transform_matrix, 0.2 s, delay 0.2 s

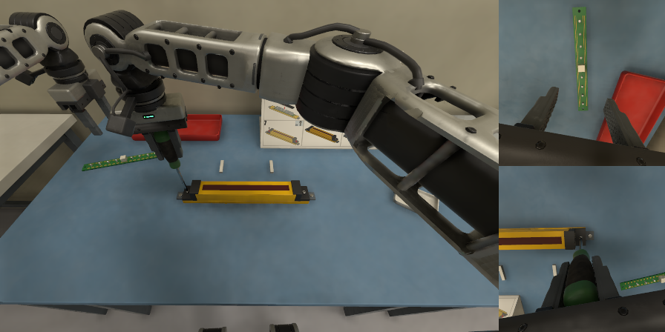R 421 157 175, 0 0 -100, -16 99 0, 29. L 571 379 152, 0 0 -100, 100 -5 0, 63. Base. Head -2 49. Camera 118 -3 467, 66 -3 -75, -4 -100 0
right matrix: -0.987 -0.162 -0.003 0.421 -0.162 0.987 -0.001 0.157 0.003 -0.001 -1.000 0.175; gripper: 0.029
left matrix: 0.046 0.999 0.003 0.571 0.999 -0.046 0.000 0.379 0.000 0.003 -1.000 0.152; gripper: 0.063
base: 0.000 0.000 0.000
head: -0.042 0.850

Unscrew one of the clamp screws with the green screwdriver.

right matrix: -0.716 0.698 -0.004 0.423 0.698 0.716 -0.006 0.155 -0.002 -0.007 -1.000 0.176; gripper: 0.019
